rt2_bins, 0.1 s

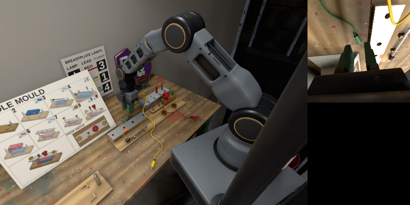R 506 243 73, -9 12 -99, -90 -44 3, 25. Base. Camera -120 401 618, 70 -34 -63, -45 -89 -2

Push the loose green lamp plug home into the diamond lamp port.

0 128 128 126 127 126 130 186 128 128 128
